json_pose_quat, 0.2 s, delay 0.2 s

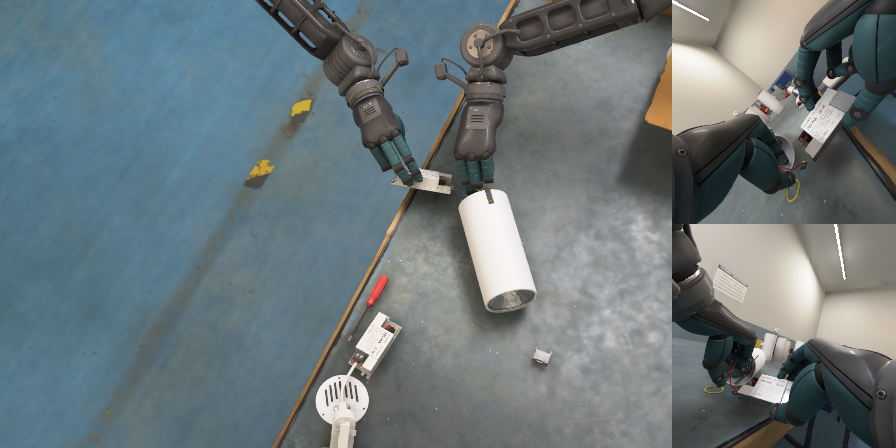R 478 171 42, 35 65 -67, 70 29 65, 34, tips 16 22 124, 24 71 125, 7 71 125, -10 43 56. L 459 275 32, 35 30 -89, -92 -7 -39, 4, tips 15 -33 124, 16 -61 125, 6 -43 75, -10 -40 66. Base. Camera 1242 498 1352, -42 -27 -87, -42 90 -8
{"right": {"position": [0.478, 0.171, 0.042], "rotation": [0.003, -0.436, -0.804, -0.404], "gripper": 0.034, "thumb": [0.016, 0.022, 0.124], "index": [0.024, 0.071, 0.125], "middle": [0.007, 0.071, 0.125], "ring": [-0.010, 0.043, 0.056]}, "left": {"position": [0.459, 0.275, 0.032], "rotation": [0.236, -0.732, 0.638, -0.033], "gripper": 0.004, "thumb": [0.015, -0.033, 0.124], "index": [0.016, -0.061, 0.125], "middle": [0.006, -0.043, 0.075], "ring": [-0.010, -0.040, 0.066]}, "base": [0.000, 0.000, 0.000]}

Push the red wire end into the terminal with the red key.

{"right": {"gripper": 0.019, "thumb": [0.019, 0.052, 0.115], "index": [0.022, 0.056, 0.121], "middle": [0.006, 0.058, 0.120]}, "left": {"position": [0.462, 0.275, 0.028], "rotation": [0.322, -0.641, 0.695, 0.046], "index": [0.016, -0.062, 0.125], "middle": [0.006, -0.043, 0.074]}}
